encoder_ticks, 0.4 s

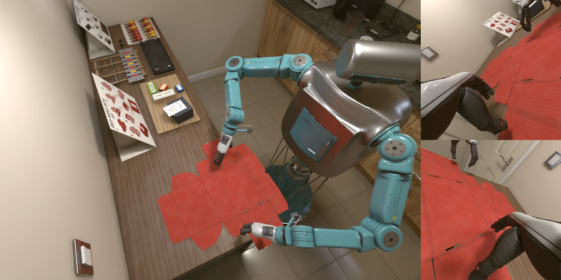R joints 71 52 -86 115 48 -56 44, 468 -171 941, -4 -2 -100, 89 46 -5, 96, tips 15 -12 123, 21 106 124, 4 107 125. L joints 39 41 -38 93 62 -49 -14, 554 201 934, 17 -14 -98, -74 64 -22, 59, tips 15 -7 124, 21 -81 125, 4 -81 125. Torso joints 365. Base. Camera 790 285 1897, -26 -49 -83, -88 48 -1
2858,2644,1073,3351,2592,1414,2548,96,15,-12,123,21,106,124,4,107,125,2492,2520,1615,3109,2757,1486,1890,59,15,-7,124,21,-81,125,4,-81,125,365,0,0,2048

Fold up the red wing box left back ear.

2872,2503,1052,3328,2590,1412,2501,96,15,-12,123,21,106,124,4,106,125,2504,2449,1670,2899,3141,1507,1299,49,14,-12,125,21,-78,125,4,-77,125,365,0,0,2048
